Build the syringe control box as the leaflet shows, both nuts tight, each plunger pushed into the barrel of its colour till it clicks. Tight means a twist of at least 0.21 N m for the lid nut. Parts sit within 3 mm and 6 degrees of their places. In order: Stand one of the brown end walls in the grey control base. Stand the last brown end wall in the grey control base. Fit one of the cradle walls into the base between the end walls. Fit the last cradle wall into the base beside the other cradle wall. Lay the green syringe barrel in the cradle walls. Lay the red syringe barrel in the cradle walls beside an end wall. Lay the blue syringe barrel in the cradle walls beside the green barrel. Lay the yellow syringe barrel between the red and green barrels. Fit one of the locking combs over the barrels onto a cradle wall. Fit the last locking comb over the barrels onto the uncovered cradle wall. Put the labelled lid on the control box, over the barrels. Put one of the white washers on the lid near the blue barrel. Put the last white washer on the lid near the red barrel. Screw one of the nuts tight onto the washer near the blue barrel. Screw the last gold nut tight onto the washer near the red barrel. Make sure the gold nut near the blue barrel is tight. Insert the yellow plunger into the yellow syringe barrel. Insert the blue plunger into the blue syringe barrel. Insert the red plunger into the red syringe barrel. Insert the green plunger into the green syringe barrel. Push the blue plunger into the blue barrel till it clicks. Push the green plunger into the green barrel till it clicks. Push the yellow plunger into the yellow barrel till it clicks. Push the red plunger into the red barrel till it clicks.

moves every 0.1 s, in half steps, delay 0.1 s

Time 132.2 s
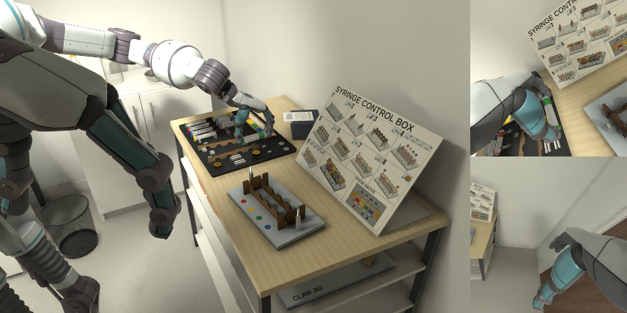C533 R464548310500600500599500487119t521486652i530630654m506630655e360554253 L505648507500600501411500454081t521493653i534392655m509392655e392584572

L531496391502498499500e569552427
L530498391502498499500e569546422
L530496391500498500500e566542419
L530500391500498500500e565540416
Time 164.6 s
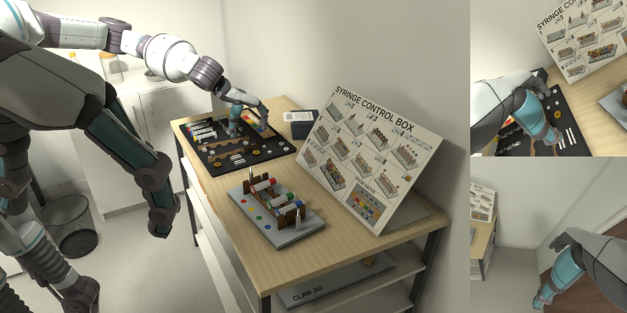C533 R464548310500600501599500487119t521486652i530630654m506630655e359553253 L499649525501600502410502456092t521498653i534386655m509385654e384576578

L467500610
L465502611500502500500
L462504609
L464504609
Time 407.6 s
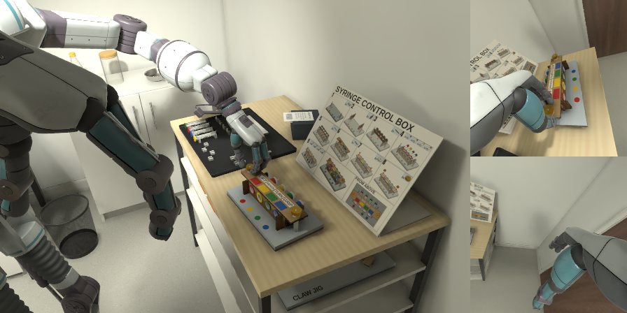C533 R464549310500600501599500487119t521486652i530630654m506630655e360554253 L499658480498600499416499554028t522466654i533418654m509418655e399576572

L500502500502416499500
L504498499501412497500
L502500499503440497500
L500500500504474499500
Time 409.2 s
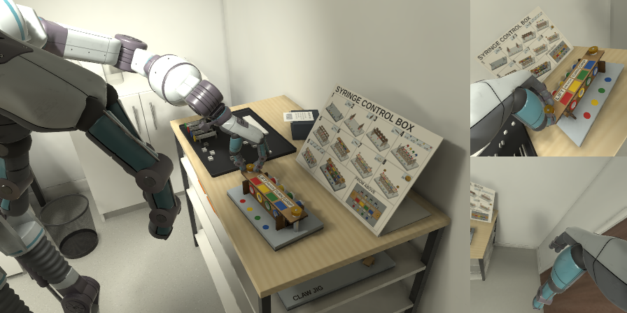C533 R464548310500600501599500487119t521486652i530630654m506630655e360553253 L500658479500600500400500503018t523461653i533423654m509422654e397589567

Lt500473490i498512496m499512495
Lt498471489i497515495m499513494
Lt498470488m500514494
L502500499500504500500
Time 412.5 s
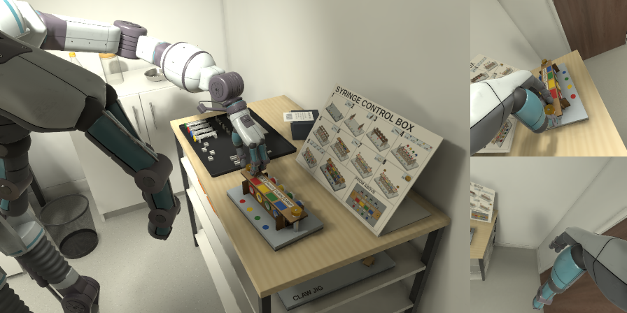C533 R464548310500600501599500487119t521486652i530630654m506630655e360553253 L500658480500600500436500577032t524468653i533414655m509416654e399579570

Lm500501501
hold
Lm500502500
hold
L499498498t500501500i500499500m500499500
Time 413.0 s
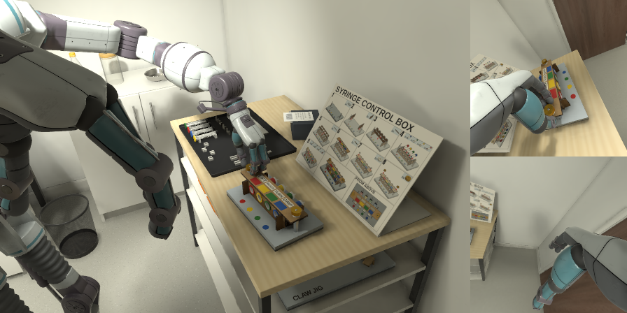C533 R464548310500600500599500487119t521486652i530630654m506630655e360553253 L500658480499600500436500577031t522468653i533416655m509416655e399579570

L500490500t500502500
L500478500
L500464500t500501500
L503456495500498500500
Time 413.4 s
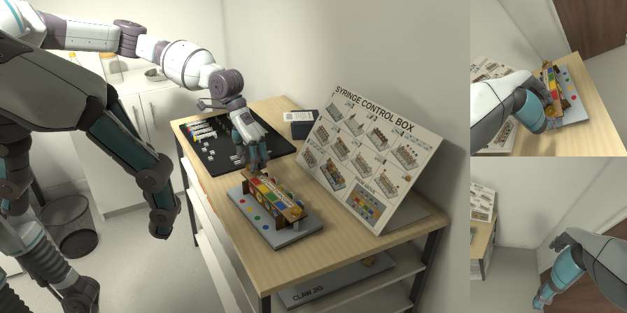C533 R464548310500600501599500487119t521486652i530630654m506630655e360553253 L500655480499600500436500577034t521470653i533415655m509415655e399578570

L515454474500492500500
L529460446500484500500e536504475
L543476420501478502500e555522457
L551490405500474500500e565536441
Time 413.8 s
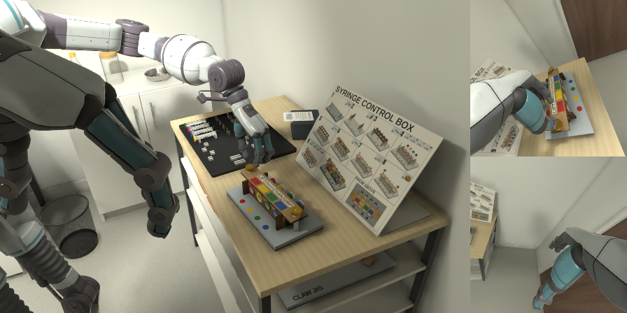C533 R463548310500600500599500487119t521486652i530630654m506630655e360553253 L504646472500600499430500571034t521470653i533415655m509415655e402577569

L553502398500472500500
L555496398501470497500
L555494400501470497500
L552498401502470499500
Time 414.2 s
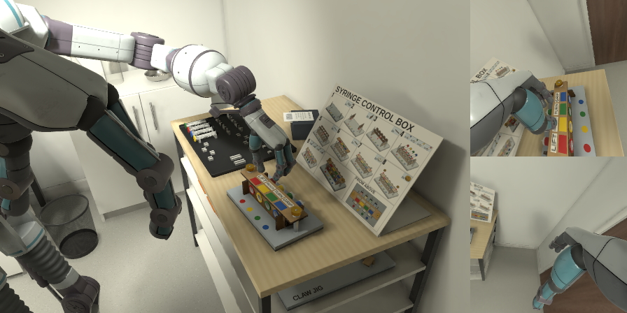C533 R464548310500600500599500487119t521486652i530630654m506630655e360553253 L515645451499600499417499555034t521470653i533415655m509415655e416585554

L552498401501470497500
L549502406501472497500
L539512426501478497500e542520423
L527520449501486497500
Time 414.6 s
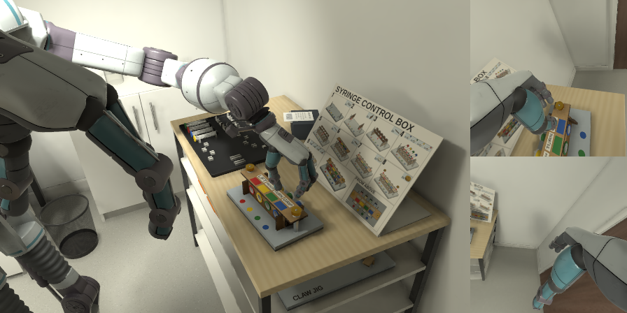C533 R464549310500600500599500487119t521486652i530630654m506630655e360554253 L526645432499600499407499537034t521470653i533415655m509415655e429593535

L515522476499492498500
L504522492
L500516500
L498510501
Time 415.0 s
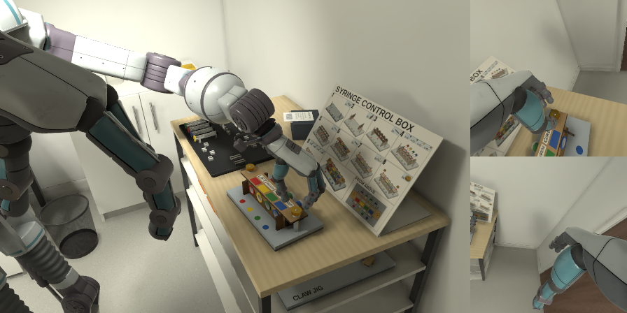C533 R464548310500600500599500487119t521486652i530630654m506630655e360553253 L528649427499600499405499532034t521470653i533415655m509415655e433596527

hold
hold
hold
hold
L502512499t500498500i500501500m500501500
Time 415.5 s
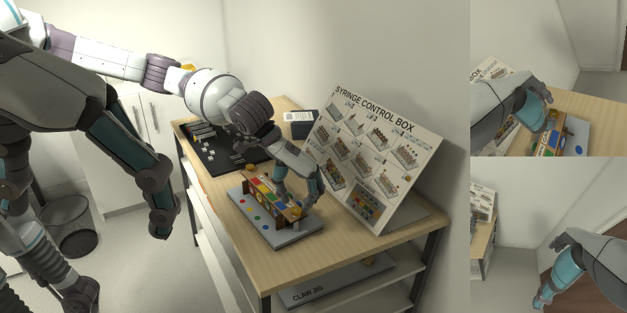C533 R464548310500600501599500487119t521486652i530630654m506630655e360553253 L528650427499600499405500532034t521470653i533415655m509415655e432596527

L502522499
L500526500
L500522500
L500522500
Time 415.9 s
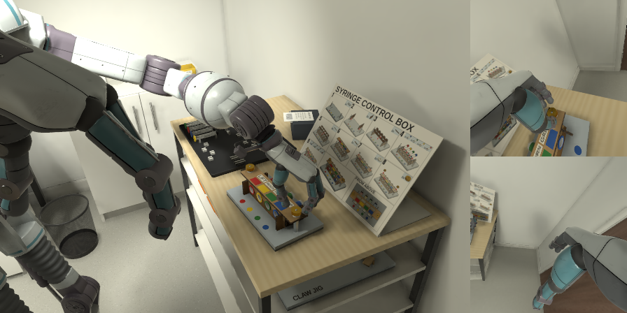C533 R464549310500600501599500487119t521486652i530630654m506630655e360553253 L529654427499600499405500533032t522468653i533416655m509416655e432598526

L500520500
hold
L500504500
L500500500
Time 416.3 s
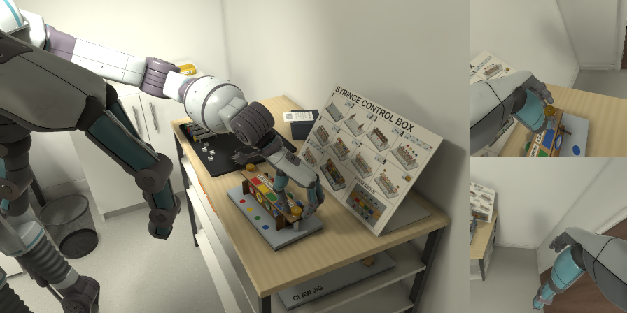C533 R464548310500600500599500487119t521486652i530630654m506630655e360553253 L529657427499600499405500533031t522468653i533416655m509416655e431599525

hold
Lt500499500i500503500m500503500
Lt500495500i500506500m500506500
L500500500500502500500i500506500
Lt500496500i500507500m500506500
L500500500500504500500t500501500i500507500m500506500
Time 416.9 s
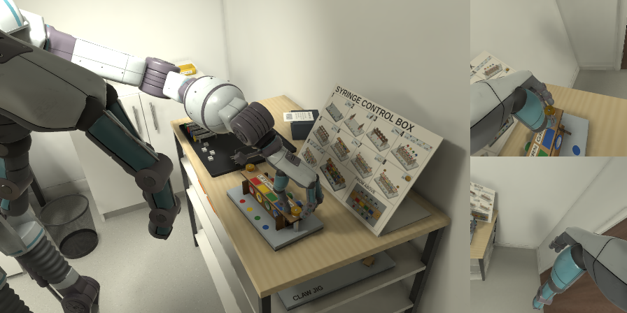C533 R464548310500600501599500487119t521486652i530630654m506630655e360553253 L528658426500600499406500533023t522465653i533421655m509421655e431599525

L500500500500504500500i500502500m500506500
L500502500500506500500t500493498i499504498m500503498
L498504501500510500500t501479494i498509496m500507495
L499502503500514500500t503469490i498515495m499511494
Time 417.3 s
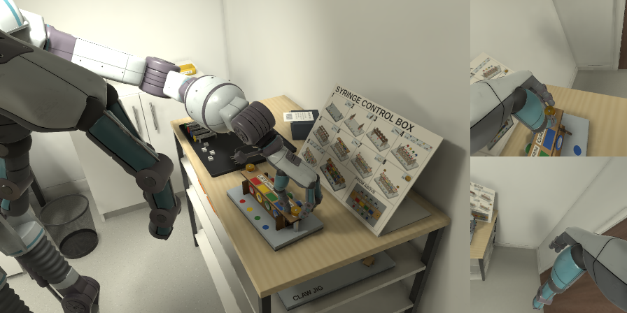C533 R464548310500600501599500487119t521486652i530630654m506630655e360553253 L529657426500600499407500536021t522465653i534424655m509425655e431599526

L499502503500532500500t503468489i498516494m499513494
L500502500500546500500
L502500499500536500500i497517493
Li496517494
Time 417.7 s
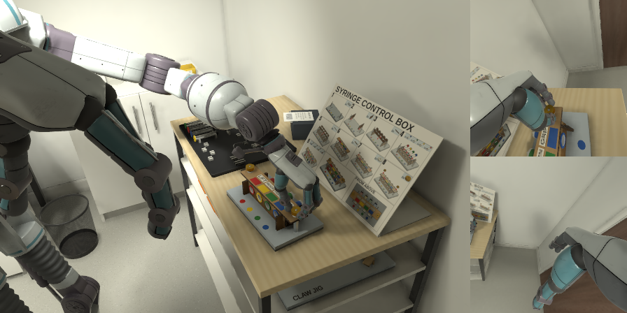C533 R464548310500600501599500487119t521486652i530630654m506630655e360553253 L528658427500600500416500555015t522461653i535425655m508425654e432596528

hold
hold
L500500500500524500500
L500500500500546500500
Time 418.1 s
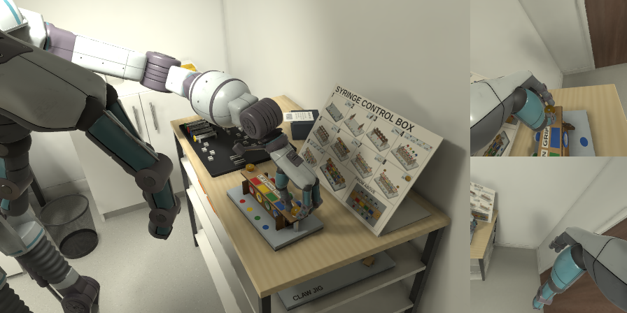C533 R464548310500600501599500487119t521486652i530630654m506630655e360553253 L529658427499600500420500560015t523461653i534424655m508427653e432595528

L502500499500536500500
Lt498472489e508490499
L499500498500504500500
Lt495472489m500508496
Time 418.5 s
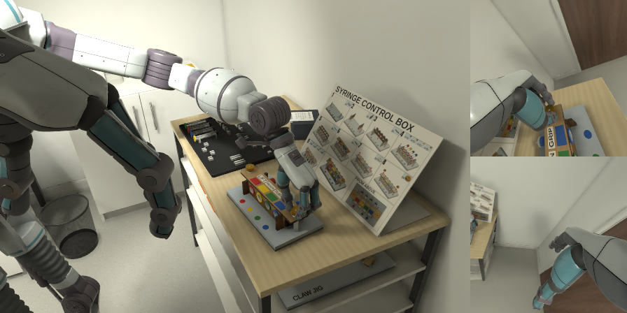C533 R464548310500600500599500487119t521486652i530630654m506630655e360553253 L529658427499600500435500576014t527460653i534424655m508428653e434593528

hold
L499500498500504500500
L499500498500526500500
L499500498500544500500t494472489
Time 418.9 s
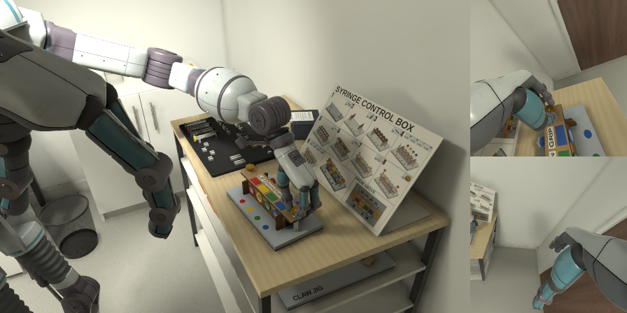C533 R464548310500600500599500487119t521486652i530630654m506630655e360554253 L529658427500600500436500577014t527460653i533424655m508428653e434592528

L499500498500536500500
hold
Lt491473489i498520493m501506497
hold
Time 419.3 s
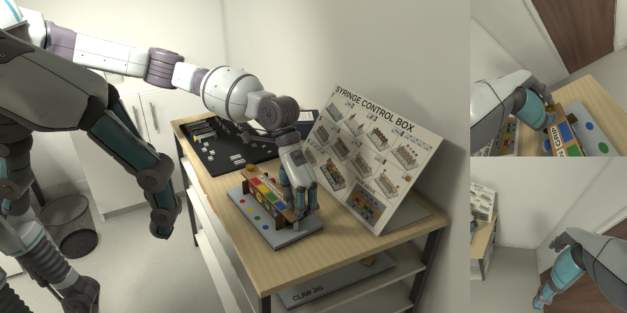C533 R464548310500600500599500487119t521486652i530630654m506630655e360554253 L529658427500600500454500589014t528460653i533423655m508429652e436592526

L499500498500506500500
L499500498500528500500
L500500500500546500500t490472489i495519493m500506498
L500500500500536500500
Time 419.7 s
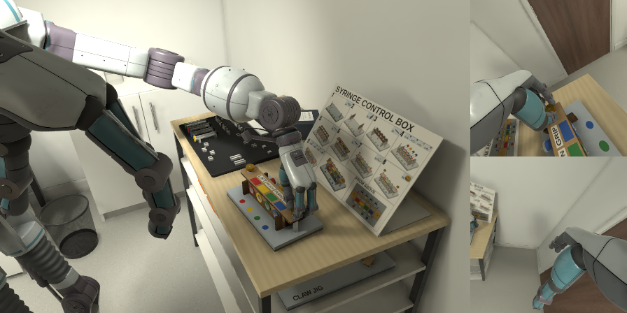C533 R464548310500600500599500487119t521486652i530630654m506630655e360554253 L529658427500600500460500592014t527460652i536423655m508429653e436592525

Lt489473489
L500500500503506501500
Lt488473489i497521492
hold
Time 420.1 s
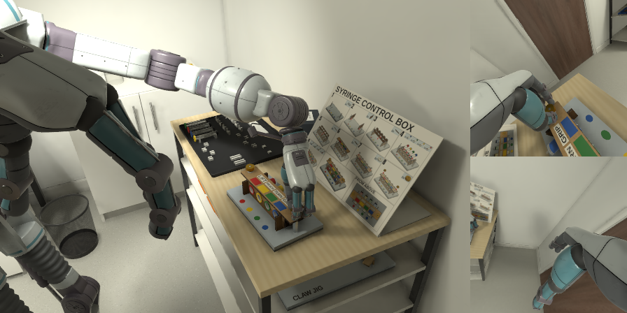C533 R464548310500600500599500487119t521486652i530630654m506630655e360554253 L529658427500600499475500597014t524460652i534421656m508430653e438592521

Lt503475492i496524492m501506498
Lt514478493i496520493m500509495
Lt514482495i496518494m499508496
Lt512490498i497513496m499503498
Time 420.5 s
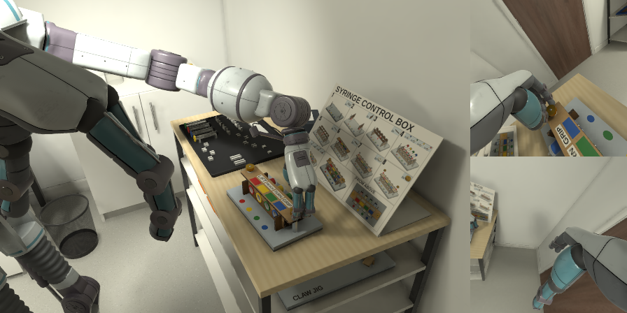C533 R464549310500600501599500486119t521486652i530630654m506630655e360554253 L529658426499600500476500597000t508448648i535424655m509432652e439592521

Lt512506503i498501498m500492501
Lt512517505i500494499m501486502
Lt512520505i499493499m501485502
Lt510517503
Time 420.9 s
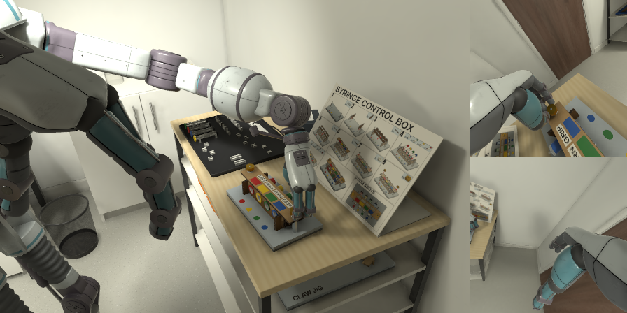C533 R464549310500600501599500487119t521486652i530630654m506630655e360554253 L529658427499600500476500597011t512455650i534420655m509426653e439592521

Lt505508501m500496501
Lt501501500
Lt500498500i500501500
hold
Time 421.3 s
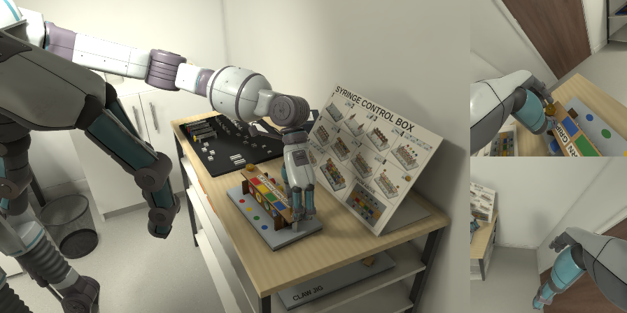C533 R464548310500600500599500487119t521486652i530630654m506630655e360554253 L529658427499600500476500597034t522470653i533416655m509416655e438592521

hold
Lt499499500
hold
L500498500t499498500i500501500m500502500
L500490500t500499500i501500500m500501500
L500478500t500496499i500502500m500502499
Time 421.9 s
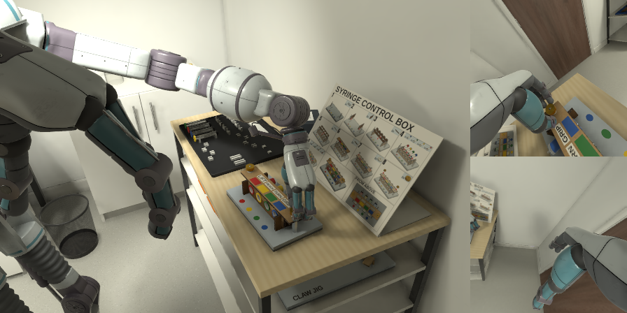C533 R464548310500600501599500487119t521486652i530630654m506630655e360554253 L529658427499600500476500597030t521467653i533417655m509417655e438592521

L500462500t500499500i500501500m500502500
L496454508m500501500
L482460535500498500500t500497500i500501500m500502500e485478545
L465476566t500499500e467482572
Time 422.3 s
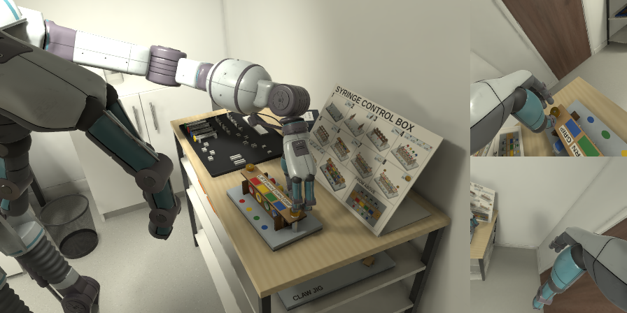C533 R464548310500600501599500487119t521486652i530630654m506630655e360554253 L528650428499600500476500597027t521466653i534418655m509419654e439589523

L452492590500496500500t500499500m500501500e451488588
L446502598t500496499i500503499m500502499e441492589
L446502600498496501500t500499500i500501500m501500500e436488588
L446504600499496503500t500497500i500501500m500502500
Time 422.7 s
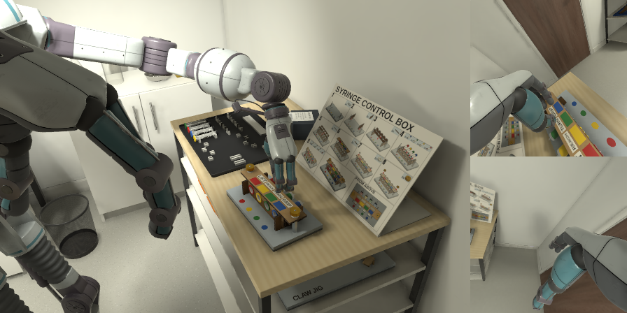C533 R464548310500600501599500487119t521486652i530630654m506630655e360554253 L518648446500600500473500596021t521462653i534420654m509421654e429586540

L445508600t501495499i499502500m500503500
L446506600501498502500t500502500i500500501m499500500
L446504600501496502500
L446506600501496502500i500499500
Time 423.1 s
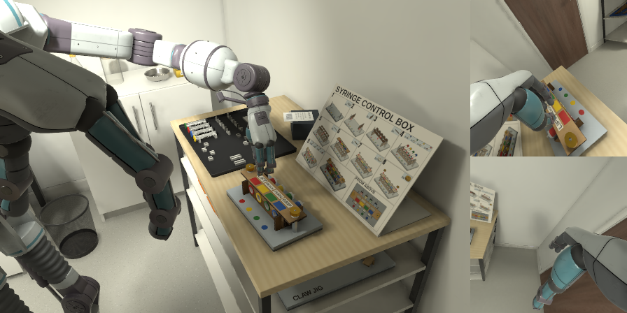C533 R464548310500600501599500487119t521486652i530630654m506630655e360554253 L507649467500600500471500596019t522461652i533421655m509422654e415582557

L446506600501496502500e431462565
L446504600e430456561
L446504598500496500500m501500500e430454557
L448504597
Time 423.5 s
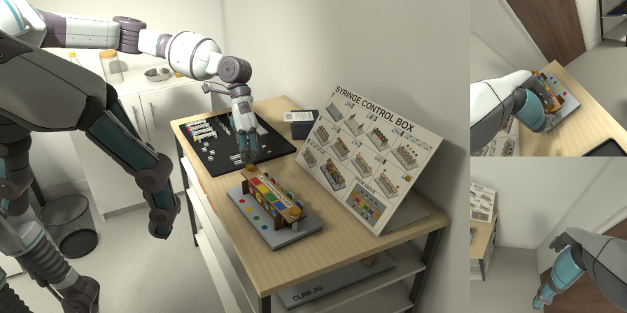C533 R464548310500600501599500487119t521486652i530630654m506630655e360554253 L496649488500600501468499595023t521464653i533421654m508421654e400575571

L446508598501496502500
L446504600
L446504600501496502500
L446506600
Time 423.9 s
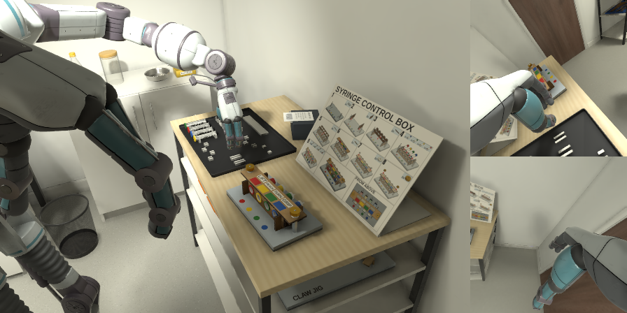C533 R464548310500600501599500487119t521486652i530630654m506630655e360554253 L484650509500600501466499594023t521464653i533421654m509421654e385565582

L446506598501496502500
L446506600500496500500
L448506599500496500500
L446506600501496502500
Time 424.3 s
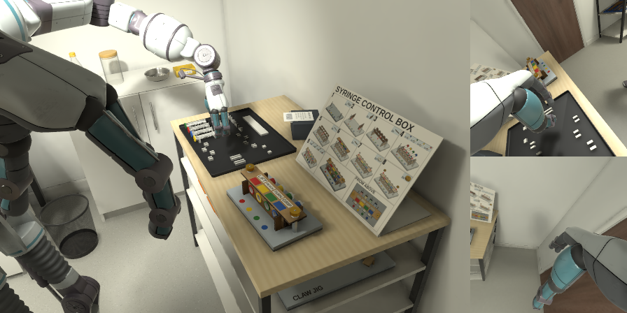C533 R464548310500600501599500487119t521486652i530630654m506630655e360554253 L473651530500600501463499593023t521464653i533420654m509421654e372552588

L446504598501496502500
L446504598
L449506595500496500500
L453512589
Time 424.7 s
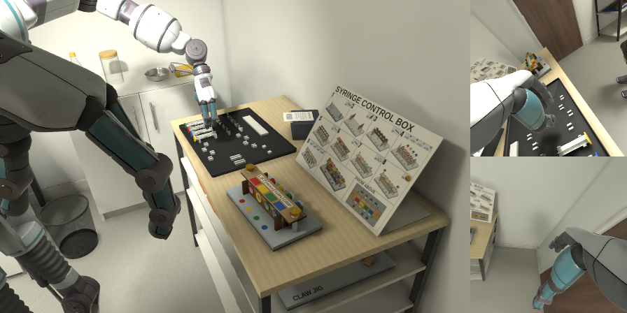C533 R464548310500600501599500487119t521486652i530630654m506630655e360554253 L462652551500600501461499592023t521464653i533420654m509421654e363538590

L466526564
L479538538501498502500
L491538518
L497526505
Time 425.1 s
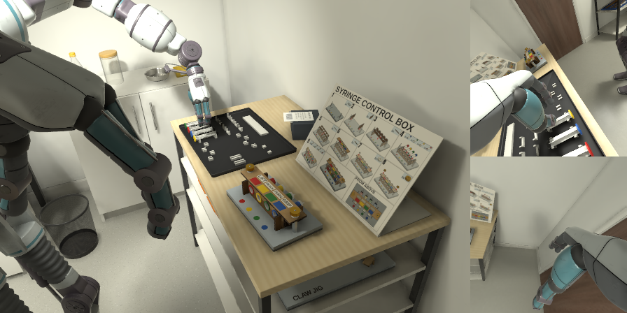C533 R464548310500600501599500487119t521486652i530630654m506630655e360554253 L455658563500600501459499591023t521464653i533420654m509421654e360534591

L500516500
L499508498
hold
hold
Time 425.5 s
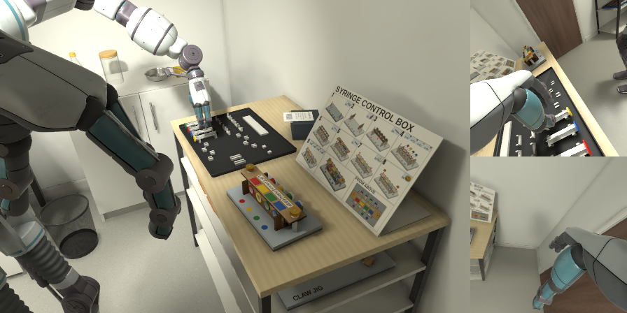C533 R464548310500600501599500487119t521486652i530630654m506630655e360554253 L455661563499600501459499591023t521464653i533420654m509421654e361536591

hold
L501512502
L501524502499502498500
L500536500497502499500
L500542500
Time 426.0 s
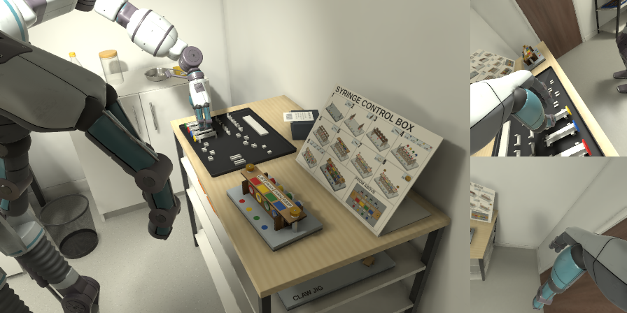C533 R464548310500600501599500487119t521486652i530630654m506630655e360554253 L455663563500600501459499591023t521464653i533420654m509421654e362538591

L502542499
L503534501
L500524500
L498518501
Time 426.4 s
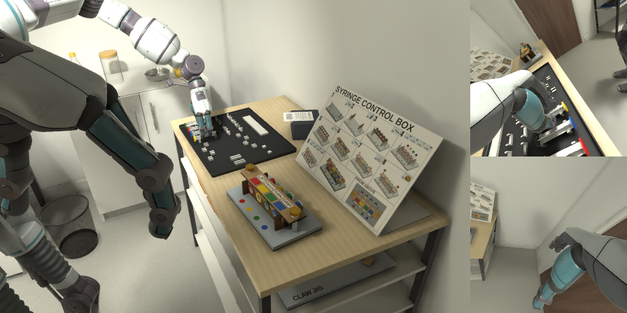C533 R464548310500600500599500487119t521486652i530630654m506630655e360554253 L455671563500600500460500592023t521464653i533420654m509421654e365544590

hold
L500504500
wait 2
Lt500498500i500503500m500503500
Lt500496500i500504500m500504500
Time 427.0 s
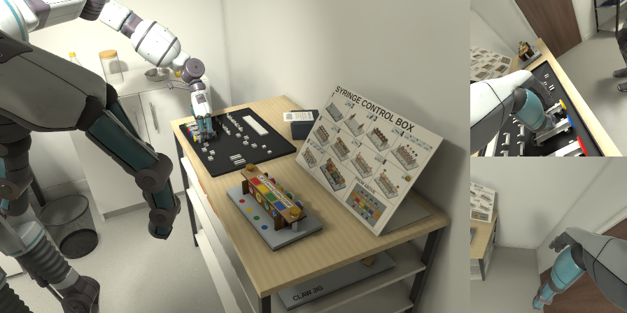C533 R464548310500600501599500487119t521486652i530630654m506630655e360554253 L455674563500600500460500592023t521464653i533420654m509421654e365545590

Li500504500m500504500
Lt500497500i500505500m500505500
Lt500501500i500505500m500505500
Lt500501500i501500500m499500500
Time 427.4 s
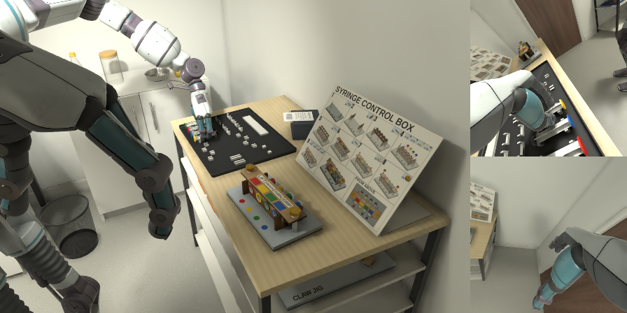C533 R464548310500600501599500487119t521486652i530630654m506630655e360554253 L455674563500600500460500592016t521461653i533425655m509425654e365545590

Lt500496499i500500499m499500499
Lt501491498i500501499m499501499
Lt501493498m500502499
Lt501495499i499503499
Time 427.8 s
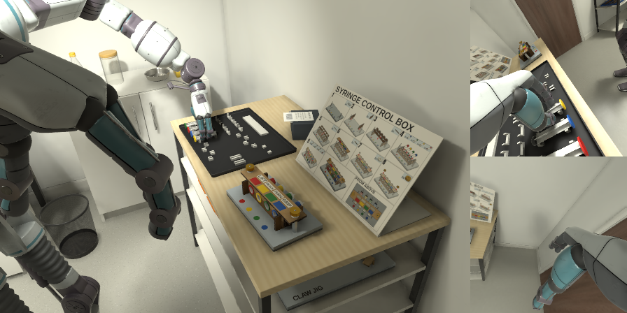C533 R464548310500600501599500487119t521486652i530630654m506630655e360554253 L455674563500600500460500592014t521460653i534425654m509426654e365545590

Lm500503499
hold
Lt500495499
hold
